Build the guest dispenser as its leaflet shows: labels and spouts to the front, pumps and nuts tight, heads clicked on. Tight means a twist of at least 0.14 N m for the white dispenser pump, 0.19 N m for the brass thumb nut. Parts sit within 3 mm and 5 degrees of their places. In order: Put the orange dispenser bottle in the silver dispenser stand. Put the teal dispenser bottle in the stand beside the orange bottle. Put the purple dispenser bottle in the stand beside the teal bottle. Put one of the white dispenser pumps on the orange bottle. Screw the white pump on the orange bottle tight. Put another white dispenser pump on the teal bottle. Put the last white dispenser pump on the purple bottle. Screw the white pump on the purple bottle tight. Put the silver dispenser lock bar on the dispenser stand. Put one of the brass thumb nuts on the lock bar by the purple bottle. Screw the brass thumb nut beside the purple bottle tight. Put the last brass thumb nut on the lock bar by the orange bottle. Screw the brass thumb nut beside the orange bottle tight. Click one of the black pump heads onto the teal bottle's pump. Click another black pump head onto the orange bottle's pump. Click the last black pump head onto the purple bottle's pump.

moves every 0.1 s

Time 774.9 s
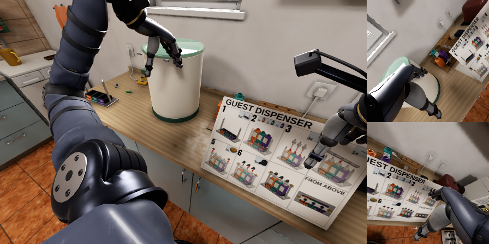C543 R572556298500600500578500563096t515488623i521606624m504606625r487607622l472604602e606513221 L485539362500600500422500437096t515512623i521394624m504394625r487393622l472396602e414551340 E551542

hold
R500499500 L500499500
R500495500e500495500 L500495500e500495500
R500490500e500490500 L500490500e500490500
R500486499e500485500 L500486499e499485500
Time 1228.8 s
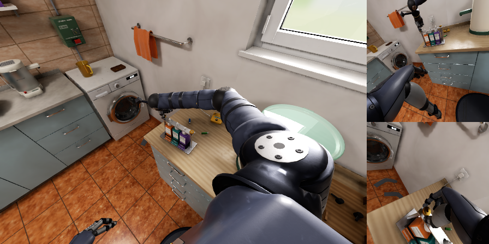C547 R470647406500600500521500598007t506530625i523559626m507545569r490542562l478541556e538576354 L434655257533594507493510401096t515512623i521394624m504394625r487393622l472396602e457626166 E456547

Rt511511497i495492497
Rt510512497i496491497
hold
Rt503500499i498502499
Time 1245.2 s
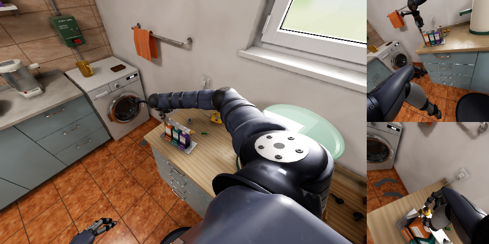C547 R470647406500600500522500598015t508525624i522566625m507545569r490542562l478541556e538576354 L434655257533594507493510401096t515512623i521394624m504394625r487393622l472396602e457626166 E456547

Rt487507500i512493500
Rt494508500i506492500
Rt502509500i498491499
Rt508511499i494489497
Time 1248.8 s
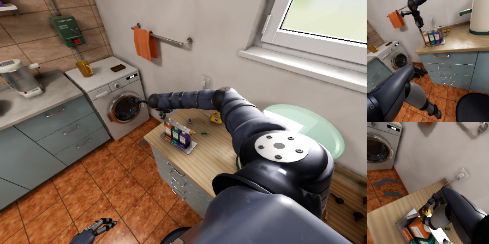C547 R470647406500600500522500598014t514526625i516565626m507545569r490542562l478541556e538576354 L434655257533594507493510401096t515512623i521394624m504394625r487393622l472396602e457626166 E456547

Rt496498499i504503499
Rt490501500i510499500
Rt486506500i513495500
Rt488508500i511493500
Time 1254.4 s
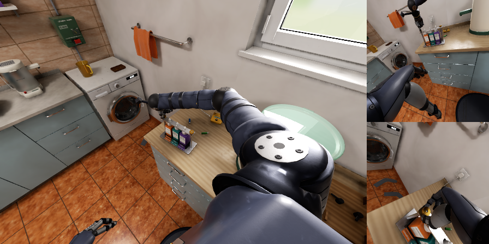C547 R470647406500600500522500598011t514528625i516562626m507545569r490542562l478541556e537576354 L434655257533594507493510401096t515512623i521394624m504394625r487393622l472396602e457626166 E456547

Rt501497499i499504499
Rt500496499i500505499
Rt496498500i503503500
Rt491500500i509500501
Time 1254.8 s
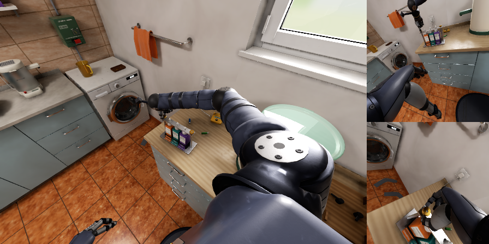C547 R470647406500600500522500598017t512524624i517567625m507545569r490542562l478541556e538576354 L434655257533594507493510401096t515512623i521394624m504394625r487393622l472396602e457626166 E456547

Rt486505500i513495500
Rt487508500i512493500
Rt494508500i506493500
Rt503510500i499491499
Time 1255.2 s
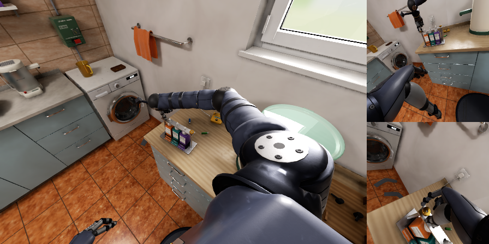C547 R470647406500600500522501598005t498532624i531559626m507545569r490542562l478541556e537576354 L434655257533594507493510401096t515512623i521394624m504394625r487393622l472396602e457626166 E456547

Rt509511499i494489497
Rt509511499i493489497
Rt510507499i495494498
hold
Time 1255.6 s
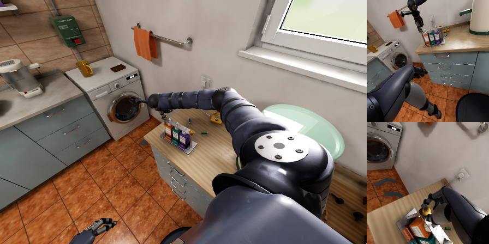C547 R470647406500600500521500598002t501533625i526556626m507545569r490542562l478541556e537576354 L434655257533594507493510401096t515512623i521394624m504394625r487393622l472396602e457626166 E456547

Rt511507499i496494497
Rt511508498i495494497
Rt512508497i494494496
Rt511509497i494493497
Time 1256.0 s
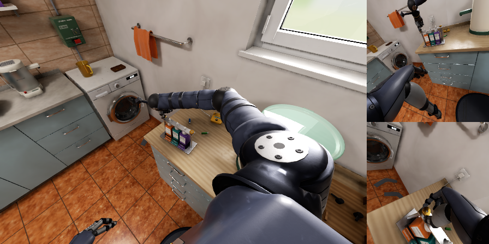C547 R470647406500600500522500598009t507529625i521560626m507545569r490542562l478541556e538576354 L434655257533594507493510401096t515512623i521394624m504394625r487393622l472396602e457626166 E456547

Rt511511497i495492497
Ri496491497
hold
Rt502498499i499503500
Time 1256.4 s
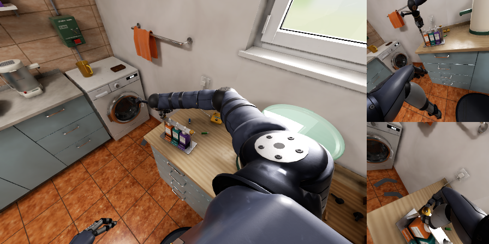C547 R470647406500600500522500598011t514528625i515562626m507545569r490542562l478541556e537576353 L434655257533594507493510401096t515512623i521394624m504394625r487393622l472396602e457626166 E456547

Rt500496499i500505500
Rt498496500i502505500
Rt493499500i507502500
Rt488503500i512497500
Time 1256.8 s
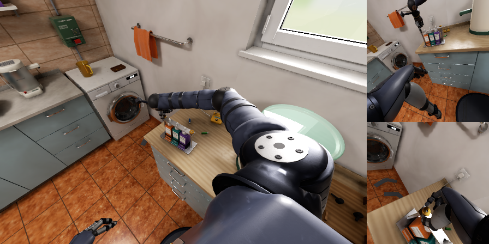C547 R470647406500600500522500598017t510524624i520567626m507545569r490542562l478541556e537576354 L434655257533594507493510401096t515512623i521394624m504394625r487393622l472396602e457626166 E456547

Rt486507500i513493500
Rt491508500i508492500
Rt499509500i501492499
Rt506511499i495490497
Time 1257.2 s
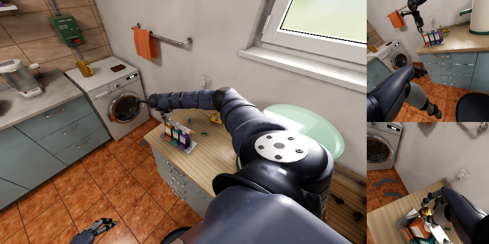C547 R470647406500600499522501598003t499533625i530557625m507545569r490542562l478541556e537576354 L434655257533594507493510401096t515512623i521394624m504394625r487393622l472396602e457626166 E456547

Rt509511499i493489497
Rt510507499i495493498
Rt510507499i496494498
Rt510507499i496494497
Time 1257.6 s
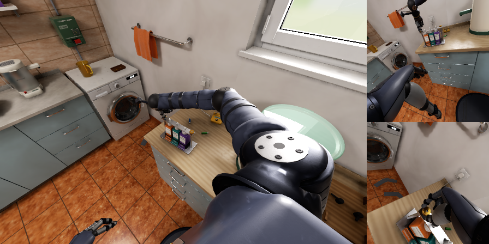C547 R470647406500600500522500598003t502532624i526556626m507545569r490542562l478541556e538576354 L434655257533594507493510401096t515512623i521394624m504394625r487393622l472396602e457626166 E456547

Rt510508498i495494497
Rt511508498i494494497
Rt511509497i494493497
Rt511510497i495492497
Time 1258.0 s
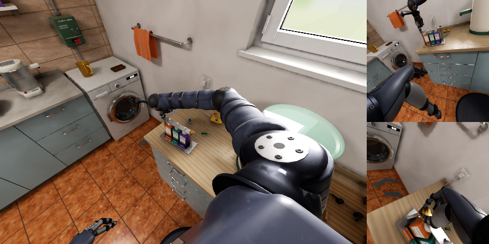C547 R470647406500600500522500598009t508528625i520561626m507545569r490542562l478541556e538576354 L434655257533594507493510401096t515512623i521394624m504394625r487393622l472396602e457626166 E456547

Rt510512497i496491497
hold
Rt502500499i498502499
Rt501497499i500505499
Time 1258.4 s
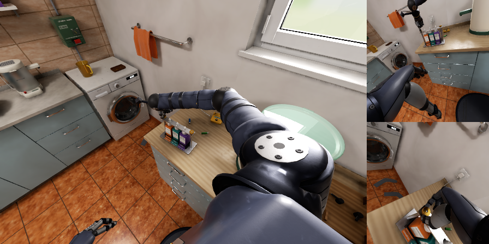C547 R470647406500600500522500598012t514527624i515563625m507545569r490542562l478541556e537576354 L434655257533594507493510401096t515512623i521394624m504394625r487393622l472396602e457626166 E456547

Rt500496500
Rt496498500i504503500
R500500500t490501500i510499501
Rt486506500i513495501
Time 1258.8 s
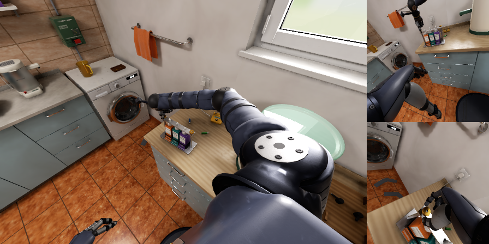C547 R470647406500600500522500598015t507525624i523566626m507545569r490542562l478541556e537576354 L434655257533594507493510401096t515512623i521394624m504394625r487393622l472396602e457626166 E456547

Rt487508500i511493500
Rt495508500i504492499
Rt504510499i498490498
Rt510511499i494489497
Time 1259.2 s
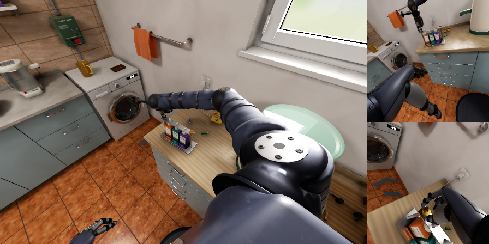C547 R470647406500600499522501598001t500534624i529555625m507545569r490542562l478541556e537576354 L434655257533594507493510401096t515512623i521394624m504394625r487393622l472396602e457626166 E456547

Rt511508500
Ri495494498
Rt510507499i495494498
Rt511507498i495494497
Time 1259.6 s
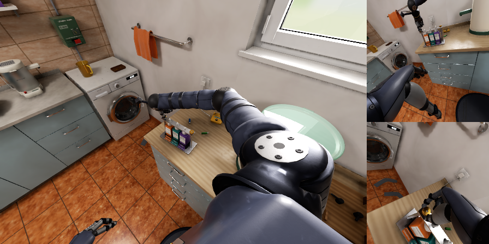C547 R470647406500600500521501598004t503532625i526557626m507545569r490542562l478541556e537576354 L434655257533594507493510401096t515512623i521394624m504394625r487393622l472396602e457626166 E456547

Ri495494497
Rt511509497i494493497
Rt511510497i494493497
Rt511511497
